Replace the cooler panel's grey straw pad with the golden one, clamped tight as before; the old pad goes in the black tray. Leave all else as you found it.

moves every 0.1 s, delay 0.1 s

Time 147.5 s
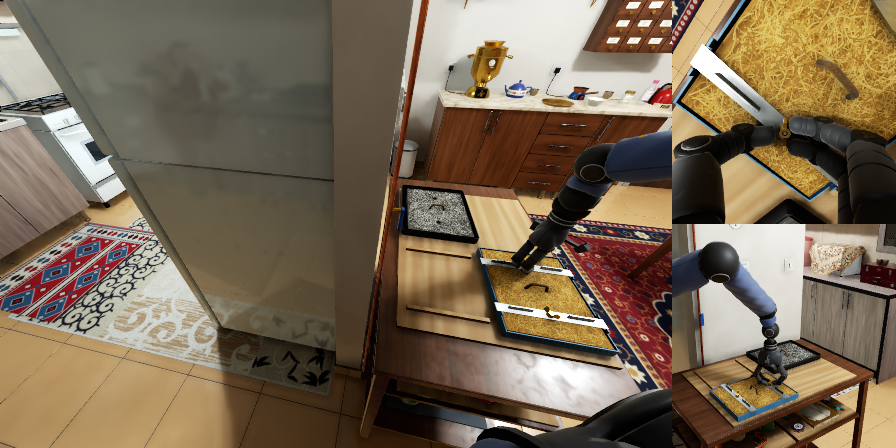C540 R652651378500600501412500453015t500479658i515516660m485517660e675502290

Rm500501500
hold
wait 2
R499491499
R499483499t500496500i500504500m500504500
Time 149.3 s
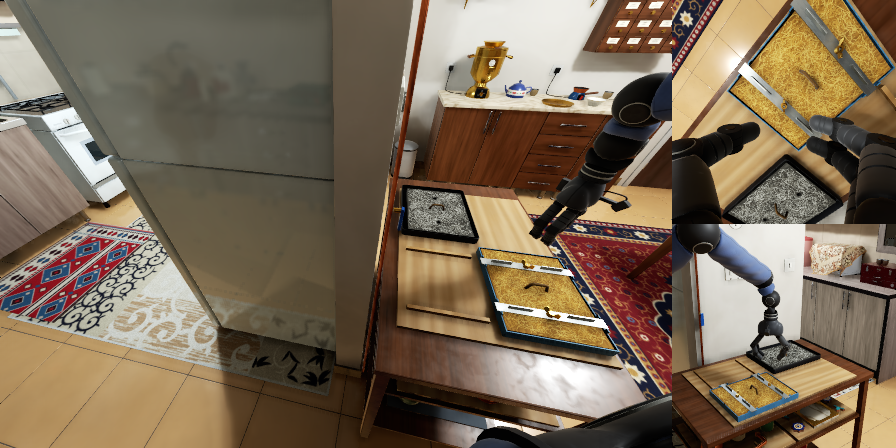C540 R652617378500600500412500453060t500458667i515540669m485540669e668481279

hold
hold
hold
hold
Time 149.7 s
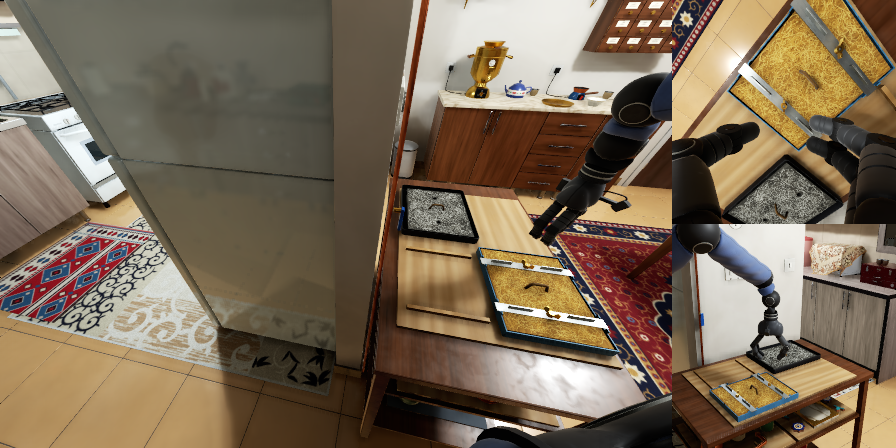C540 R652617378500600500412500453060t500458667i515540669m485540669e668481279

hold
hold
hold
hold
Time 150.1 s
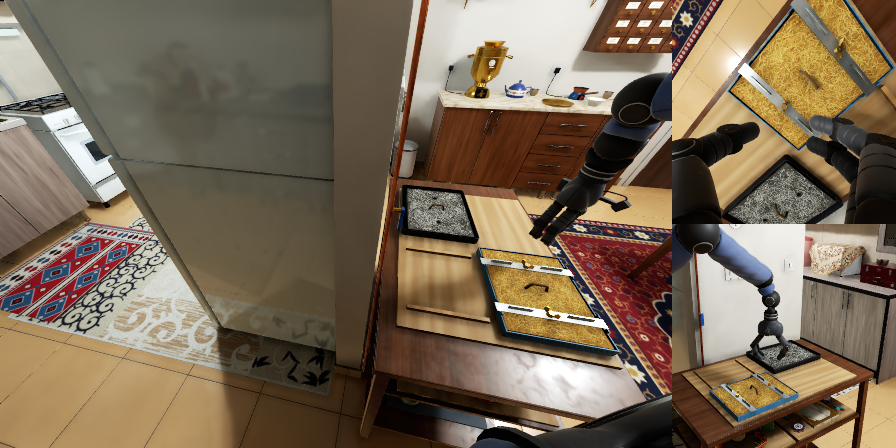C540 R652617378500600500412500453060t500458667i515540669m485540669e668481279

done
